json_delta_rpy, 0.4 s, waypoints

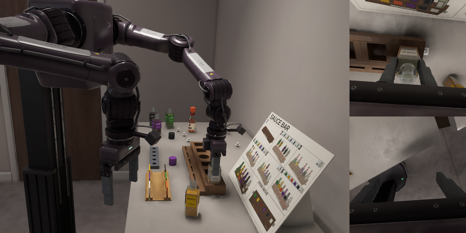R 310 -372 1056, 0 0 -100, -19 -98 0, 110. L 528 -7 955, 0 0 -100, 23 -97 0, 39. Base. Camera 529 -1023 1432, -14 95 -27, 99 15 3

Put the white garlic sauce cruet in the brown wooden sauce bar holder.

{"right": {"position": {"x": 0.2, "y": 0.3, "z": 0.1}, "rotation": {"roll": -0.1, "pitch": 0.0, "yaw": 0.0}}, "left": {"position": {"x": 0.0, "y": 0.3, "z": -0.7}, "rotation": {"roll": 0.1, "pitch": -0.1, "yaw": 0.0}, "grip": 0.46}}
